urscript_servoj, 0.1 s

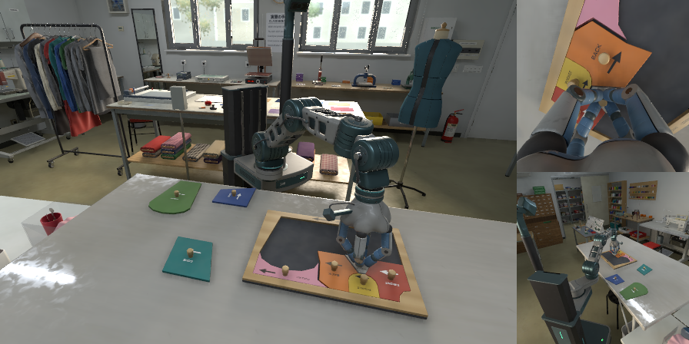R joints 38 -29 43 57 4 74 -130, 706 -195 37, 11 -4 -99, -46 89 -9, 9, tips 0 -11 157, 12 0 157, 0 17 157, -16 0 157. Torso joints 579. Base. Camera 983 -678 516, -75 49 -45, 55 84 1
servoj([0.6625, -0.5025, 0.7476, 0.9907, 0.0685, 1.2850, -2.2766])
rq_move(241)
set_thumb([0.000, -0.011, 0.157])
set_index([0.012, 0.000, 0.157])
set_middle([0.000, 0.017, 0.157])
set_ring([-0.016, 0.000, 0.157])
set_torso([0.579])
set_base([0.000, 0.000, 0.0000])

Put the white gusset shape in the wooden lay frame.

servoj([0.6482, -0.4813, 0.7700, 0.9565, 0.0725, 1.2960, -2.2874])
rq_move(255)
set_thumb([0.000, 0.005, 0.148])
set_index([-0.004, 0.002, 0.147])
set_middle([0.002, -0.008, 0.142])
set_ring([0.007, 0.002, 0.144])
set_base([0.000, 0.000, -0.0005])
